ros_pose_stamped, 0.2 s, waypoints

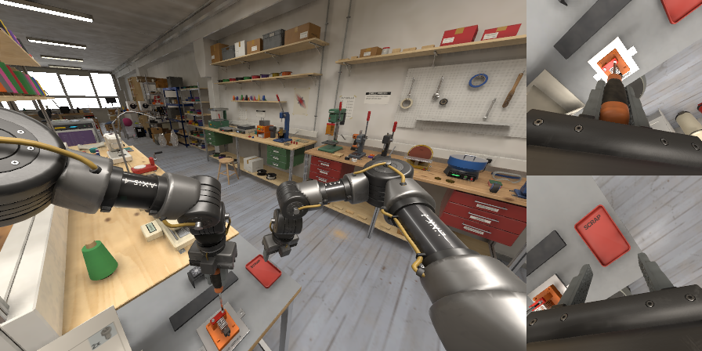R 560 -249 148, 31 0 -95, 1 -100 0, 69. L 489 -35 213, 0 1 -100, -45 -89 0, 29. Base. Camera 137 -34 673, 85 -33 -40, -36 -93 0
right_pose: {position: {x: 0.5602, y: -0.2491, z: 0.1477}, orientation: {x: 0.987, y: 0.003, z: 0.158, w: 0.001}}
right_gripper: {position: 0.0695}
left_pose: {position: {x: 0.4894, y: -0.0354, z: 0.2126}, orientation: {x: -0.972, y: 0.233, z: 0.003, w: 0.002}}
left_gripper: {position: 0.0288}
base: {forward: 0.0000, left: 0.0000, turn_left: 0.000}

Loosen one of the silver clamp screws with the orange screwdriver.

right_pose: {position: {x: 0.5609, y: -0.2485, z: 0.1473}, orientation: {x: 0.988, y: 0.004, z: 0.156, w: 0.001}}
left_pose: {position: {x: 0.4912, y: -0.0362, z: 0.2126}, orientation: {x: -0.883, y: 0.469, z: 0.003, w: -0.001}}
left_gripper: {position: 0.0003}
base: {forward: 0.0008, left: 0.0000, turn_left: 0.000}
